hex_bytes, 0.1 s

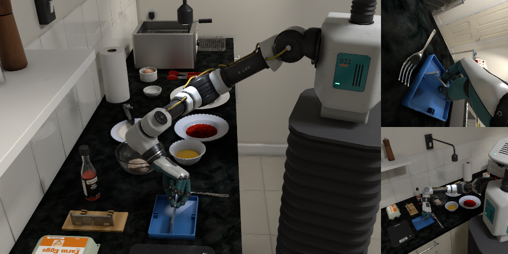R -63 778 908, -4 87 -50, 99 -3 -13, 0, tips 16 38 124, 26 51 125, 8 53 125, -10 43 56, -22 42 51. Base. Camera 818, -1 50 87, 100 3 0

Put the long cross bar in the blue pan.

80A7FD80E7DE82C811FFF800800800800800800800800800800800800800800800800800800
